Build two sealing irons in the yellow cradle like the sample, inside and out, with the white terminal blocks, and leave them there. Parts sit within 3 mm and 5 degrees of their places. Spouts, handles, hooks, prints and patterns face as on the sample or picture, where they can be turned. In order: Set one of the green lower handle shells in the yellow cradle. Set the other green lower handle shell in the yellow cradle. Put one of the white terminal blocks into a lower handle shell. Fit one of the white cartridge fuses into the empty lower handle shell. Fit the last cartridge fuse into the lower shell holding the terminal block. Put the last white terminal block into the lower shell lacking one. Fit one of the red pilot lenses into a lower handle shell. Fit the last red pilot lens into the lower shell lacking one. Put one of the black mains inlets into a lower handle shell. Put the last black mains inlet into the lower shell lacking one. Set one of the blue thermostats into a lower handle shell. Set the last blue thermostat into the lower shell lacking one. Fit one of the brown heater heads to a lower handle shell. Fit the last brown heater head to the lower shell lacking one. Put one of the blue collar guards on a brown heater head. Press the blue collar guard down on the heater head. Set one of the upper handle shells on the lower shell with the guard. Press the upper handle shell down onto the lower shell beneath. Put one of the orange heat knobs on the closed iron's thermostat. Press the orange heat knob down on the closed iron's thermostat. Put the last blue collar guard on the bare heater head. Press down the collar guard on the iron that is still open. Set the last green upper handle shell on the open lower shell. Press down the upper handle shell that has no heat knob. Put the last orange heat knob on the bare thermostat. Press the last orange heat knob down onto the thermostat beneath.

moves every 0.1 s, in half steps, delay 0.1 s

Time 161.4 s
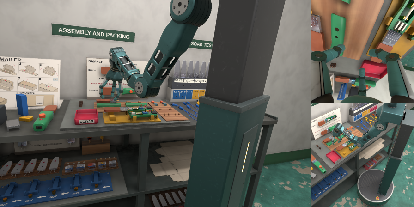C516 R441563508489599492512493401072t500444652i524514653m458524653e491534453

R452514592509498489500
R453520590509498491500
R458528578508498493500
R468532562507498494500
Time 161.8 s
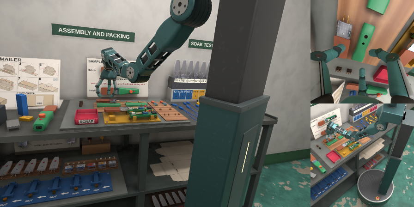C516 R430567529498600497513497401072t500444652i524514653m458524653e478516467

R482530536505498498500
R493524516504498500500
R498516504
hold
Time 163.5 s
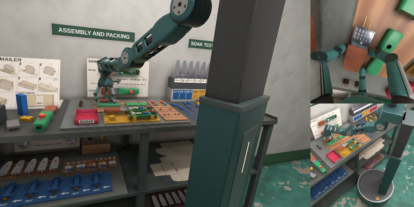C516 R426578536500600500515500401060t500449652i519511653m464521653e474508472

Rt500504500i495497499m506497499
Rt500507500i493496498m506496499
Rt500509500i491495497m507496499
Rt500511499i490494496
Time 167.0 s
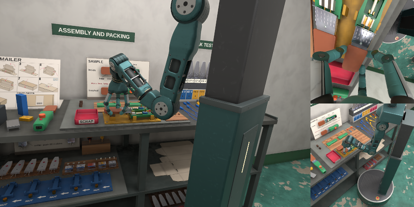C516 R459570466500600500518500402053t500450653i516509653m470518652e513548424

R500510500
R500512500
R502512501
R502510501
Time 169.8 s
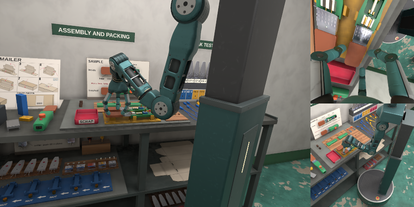C516 R459570466500600500518500402068t500446653i522513653m460523653e512548424

R512478523499506502500t500511500
R525474551498512504500t500512500m505497500
R540476577498518505500t500512500m505497500
R548482594498522505500t500503499i496498498m506497498
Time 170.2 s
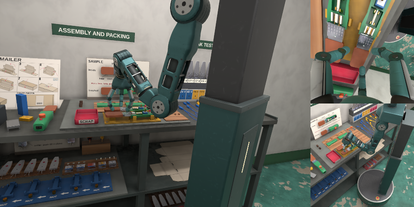C516 R463566473498600499512499401063t500457653i531518653m465520653e511547427

R551488600498522505500t500511497i484491494m517490494
R551492600498520505500t500503499i497499499m503498499
R551496600498518505500t500510498i493496498m508495498
R551498600499516506500t500497502i509505503m492504503
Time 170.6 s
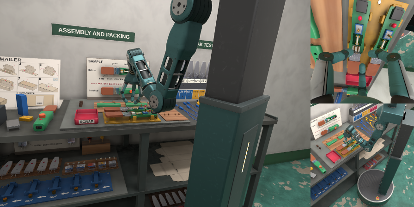C516 R475563497492600497495496400043t500467651i524514650m475514650e509545439

R553500601499514506500
R553504601498514505500
R552506603498512505500
R551508602499510506500
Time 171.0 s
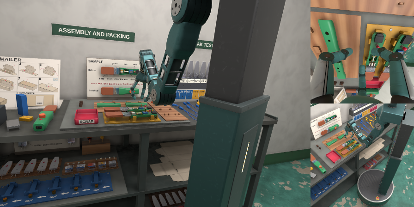C516 R484564516488599495487494401055t500464653i530518652m469518652e510542448

R551510600499508506500
R550514599498506505500
R550518597498504505500
R545524586499502506500
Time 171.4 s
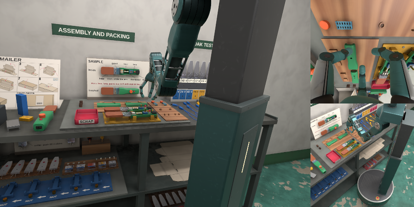C516 R495566537483598493482490402056t500463653i531518652m469518652e514536463

R536528571500502504500
R521530545
R509526519
R500516504
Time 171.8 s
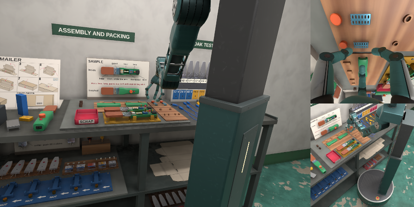C516 R502573550480598493481489402056t500463653i531518652m469518652e517529473

R498506499502500501500
hold
hold
Rt500502500i499500500m501499500
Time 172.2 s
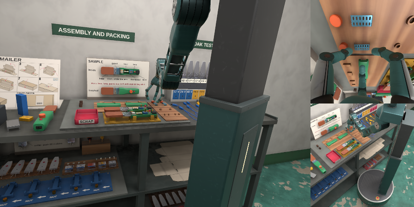C516 R502573550480598493481489402056t500463653i531518652m469518652e518529473

hold
hold
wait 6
R499510502
R499522502
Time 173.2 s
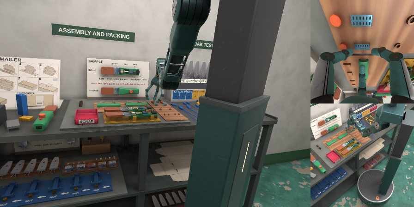C516 R502574550480598493481490402054t500465653i530518652m470518652e517529472

R498526499
R498524499
R500514500
hold
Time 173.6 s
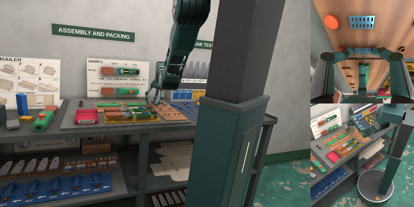C516 R501579550480598493481489402054t500465653i530518652m470518652e517530472

hold
Rt500499499
Rt500504499i497498500
hold
hold
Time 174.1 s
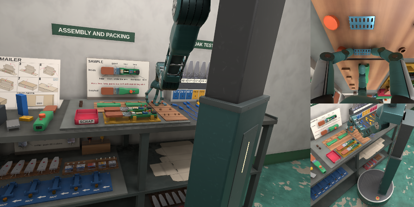C516 R501579550480598493481489402052t500467652i529517653m470518652e518530472

Rt500503501i496498500
Rt500504501i494496499
Rt500505500i492495499
Rt500506499i491495498
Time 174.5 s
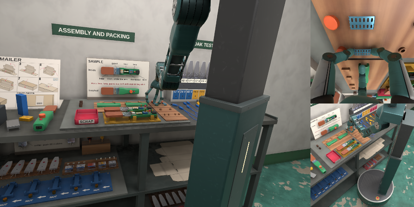C516 R501579550480598493481490402050t500468654i528516653m470518652e518530472

Rt500506498i490494497
Rt500507497i490494496
hold
R500502500
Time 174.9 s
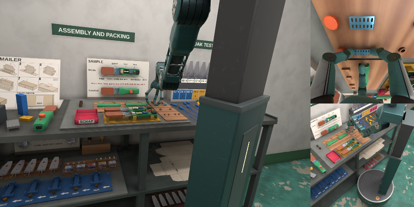C516 R501579550480598493481490402049t500468653i527516653m470518652e518530472

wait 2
R498488499
R496474494
R482462477
R464458453500502500500
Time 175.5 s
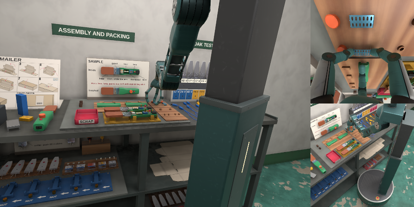C516 R501576550480598493481490402049t500468653i527516653m470518652e517530472

R450460431498504499500
R441466421498504499500
R439474416
R438478415498502499500
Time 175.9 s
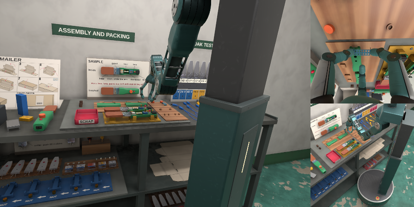C516 R492568537480598494479490403049t500468653i527516653m470518652e513535464

R438482415
R438484415
R437488412499498502500
R436492414499496502500
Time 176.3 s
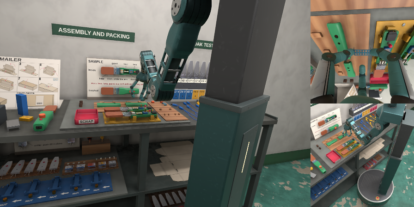C516 R479564519481598494478490403049t500468653i527516653m470518652e509540453

R438496415498494499500
R439502417498494499500
R448510430500496500500
R461520445500496500500
